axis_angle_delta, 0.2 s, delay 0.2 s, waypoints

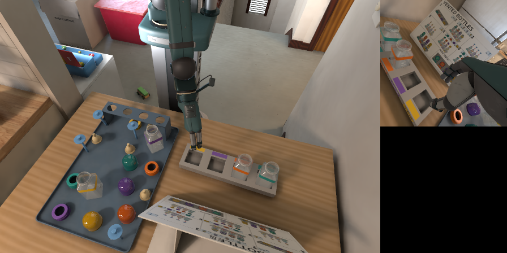R 544 244 162, -2 10 -99, 96 29 1, 55, tips 15 12 124, 21 82 126, 4 82 125. Base. Camera 983 313 812, -59 -12 -80, -23 97 2

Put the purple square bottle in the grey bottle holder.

position: -0.7 -10.4 0.0; rotation: -0.14 0.01 -0.99 8.8; gripper: 5.6; thumb: 0.0 -0.1 0.0; index: 0.0 0.0 0.0; middle: 0.0 0.0 0.0
base: 0.0 0.0 0.0
